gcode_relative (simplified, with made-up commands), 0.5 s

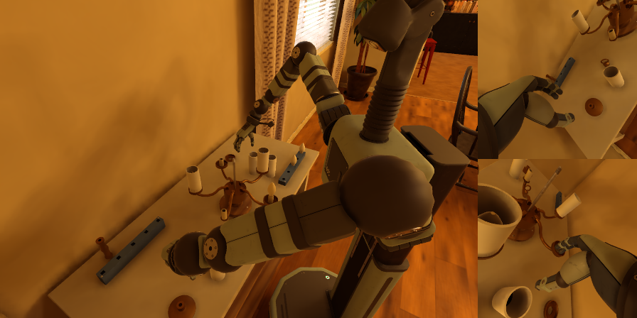R 383 -438 974, -1 2 -100, 84 55 1, 69, tips 13 -1 105, 19 80 105, 6 80 105, -8 34 55. L 523 239 1091, -1 1 -100, -71 71 2, 42, tips 13 -12 104, 20 -66 106, 5 -67 106, -8 -34 55. Base. Camera 380 552 1642, 3 -80 -60, -100 -2 -2

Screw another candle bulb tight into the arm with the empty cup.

T1 G91 G1 X-129.3 Y-37.9 Z-13.1 A-0.9 B-0.6 C20.7 S69.4
T1 M100 (ring) 0.0 -0.1 0.9
T2 G91 G1 X0.6 Y0.8 Z-0.5 A0.0 B0.0 C0.0 S42.0
